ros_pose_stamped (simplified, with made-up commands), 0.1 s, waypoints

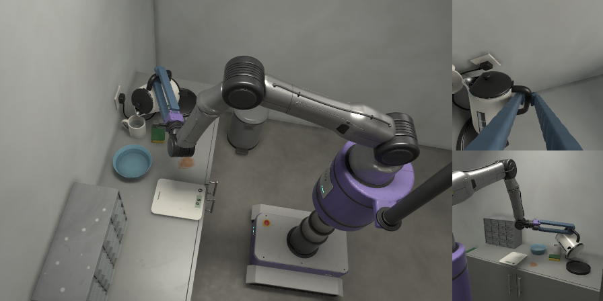R 915 -346 284, 40 -91 -13, -31 -27 91, 22. Camera 650 759 1549, -5 -52 -85, -99 -11 13
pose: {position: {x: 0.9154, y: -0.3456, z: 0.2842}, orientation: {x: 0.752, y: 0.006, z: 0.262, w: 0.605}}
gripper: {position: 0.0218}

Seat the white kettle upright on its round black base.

pose: {position: {x: 0.9103, y: -0.3522, z: 0.2877}, orientation: {x: 0.756, y: -0.007, z: 0.268, w: 0.597}}
gripper: {position: 0.0000}
